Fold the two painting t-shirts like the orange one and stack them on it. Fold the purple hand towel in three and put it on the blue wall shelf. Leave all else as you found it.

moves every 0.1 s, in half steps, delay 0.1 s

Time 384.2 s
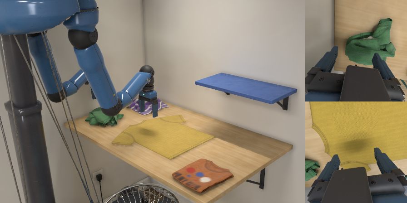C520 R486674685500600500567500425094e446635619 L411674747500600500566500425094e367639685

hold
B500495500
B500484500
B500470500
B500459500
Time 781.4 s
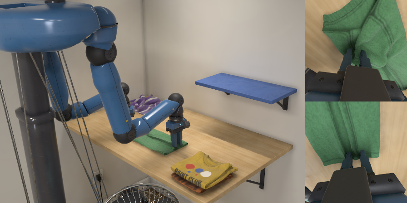C520 R519697636500600500575499566024e461651581 L455695683506600499600494494024e380653651

R479498481500500500503 L478478505502504500504
R483488483 L486476501504508500500
R487478489500500500505 L494478500506510500500
R492474494502500498500 L498480500506510500500
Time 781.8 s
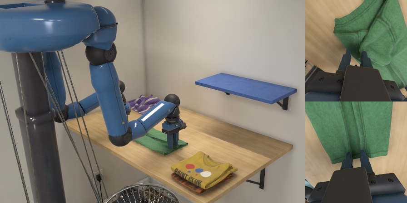C520 R515695632501600501575499566024e458652577 L451691684506600502599494490028e378653650

R496472496504500496506 L500482500506510500500
R498476498504500496500 L500486500506508498500
R498482500502500496500 L500490502504506498500
R500488500 L500494500
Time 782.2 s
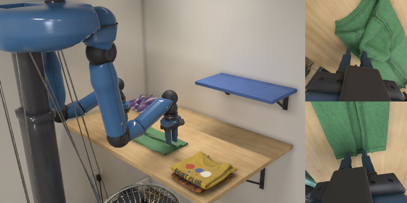C520 R514689631503600503575495566030e456652576 L451687684507600506598494483028e377653649

hold
hold
hold
R500500502 L500500500500504500503
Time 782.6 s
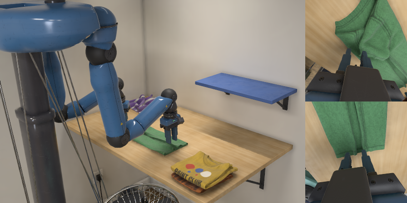C520 R514689631504600503575495566030e457652576 L451687684507600506598494482028e378653649

R498500502 L500500502500506500500
R498500502 L502498502500508502500
R498500502500500500503 L504498502502512502505
R498500504 L504498502502514500500
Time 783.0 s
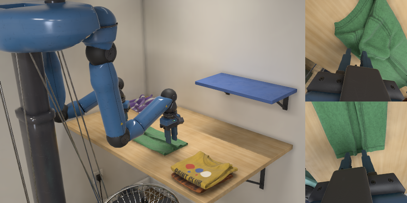C520 R514689631504600503575495566030e457652576 L452687684506600506597495477032e378653650

R498500504500500500505 L504498502500516500500
R498498506 L504498502500518500500
R496498506500500500503 L504498504502520502505
R496500506 L506498504502522502500
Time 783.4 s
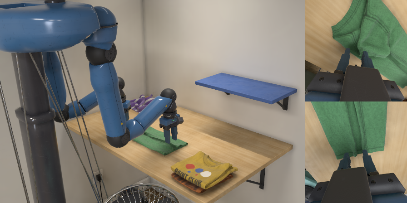C520 R513688633504600503575495566038e457652577 L452687685507600506593496464038e379653650

R496500506 L506498504502522500503
R496500506 L506500504502524500500
R496500506500500500505 L506500504502526502503
R496500508 L506498504502528502500
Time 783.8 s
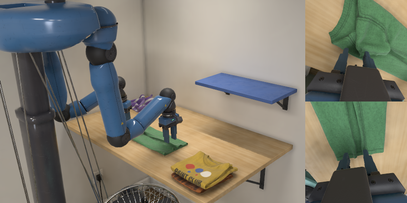C520 R513689634504600503575495566038e457652577 L454686686507600506587497450041e380653651

R496500508500500500503 L506498504502530502503
R496500508 L508500504502530502500
R496498508500500500504 L508500504502532502504
R495498510 L506498504502532502500
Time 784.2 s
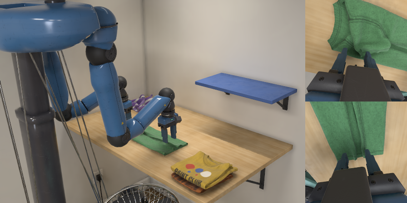C520 R512689635504600503575495566046e457652577 L455686687507600506573499432047e382653651

R493500510500500500503 L506498504502532502504
R493500510 L508500504502534502500
R496498508502500500504 L508500504502536502503
R496498508 L508498506504536500500
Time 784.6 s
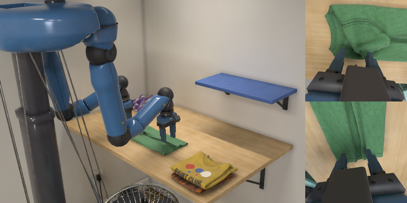C520 R510689638504600503575495566057e457652578 L457686688506600505551501414058e384653653

R493500510500500500503 L508498504504534500504
R493500510 L506500504502534502500
R493500510500500500503 L506500504502536502503
R493500510 L506500504502536502500
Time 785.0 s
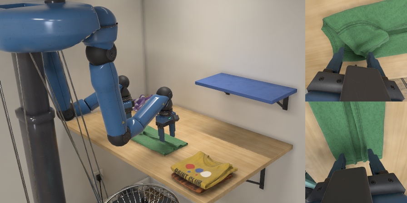C520 R509689640504600503575495566063e457652579 L458686689507600506526504403065e386653653

R494500508500500500504 L508502504500536502503
R494500508 L508502504500534504500
R494500508500500502503 L506502504502534502500
R496500508 L506502502502534502500
